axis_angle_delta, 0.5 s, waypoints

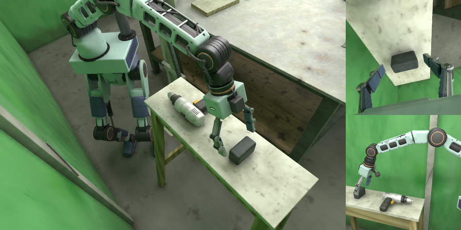R 478 618 949, 26 26 -93, -71 71 0, 112. Camera 837 547 1541, -60 -18 -78, -11 98 -14

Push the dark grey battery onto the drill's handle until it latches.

position: 0.8 0.7 -3.1; rotation: 0.77 -0.64 0.07 0.2
